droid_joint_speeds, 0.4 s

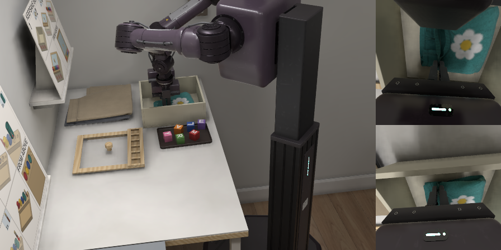R joints 88 13 -121 69 -58 14 17, 534 -79 43, -6 7 -100, -74 -67 0, 6. L joints 87 10 -117 87 -58 -5 119, 456 -3 42, 6 -7 -100, -74 -67 0, 4. Torso joints 787. Base. Camera -719 1446 1096, 51 -69 -52, -82 -57 -5

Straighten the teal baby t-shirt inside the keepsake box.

[0.03, 0.00, 0.01, 0.01, -0.03, 0.02, 0.00, 0.94, 0.03, 0.02, 0.02, 0.02, -0.03, 0.02, 0.00, 0.94, 0.000, 0.000, 0.000, 0.000]
